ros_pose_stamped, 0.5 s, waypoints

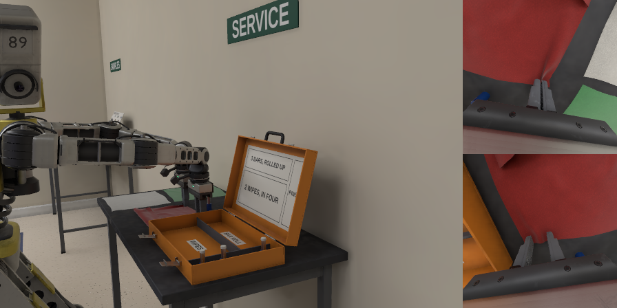R 576 -54 13, 1 0 -100, 0 100 0, 28. L 584 126 13, 1 0 -100, 0 100 0, 2. Base. Camera 64 -1391 450, 42 89 -16, 90 -43 -3
right_pose: {position: {x: 0.5760, y: -0.0541, z: 0.0132}, orientation: {x: -0.001, y: 1.000, z: 0.000, w: 0.003}}
right_gripper: {position: 0.0284}
left_pose: {position: {x: 0.5844, y: 0.1260, z: 0.0132}, orientation: {x: -0.002, y: 1.000, z: -0.001, w: 0.003}}
left_gripper: {position: 0.0019}
base: {forward: 0.0000, left: 0.0000, turn_left: 0.000}

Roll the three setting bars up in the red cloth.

right_pose: {position: {x: 0.5755, y: -0.0500, z: 0.0087}, orientation: {x: -0.001, y: 1.000, z: -0.002, w: 0.001}}
right_gripper: {position: 0.0162}
left_pose: {position: {x: 0.5839, y: 0.1257, z: 0.0082}, orientation: {x: -0.003, y: 1.000, z: -0.002, w: 0.001}}
left_gripper: {position: 0.0045}
base: {forward: 0.0002, left: 0.0000, turn_left: 0.000}
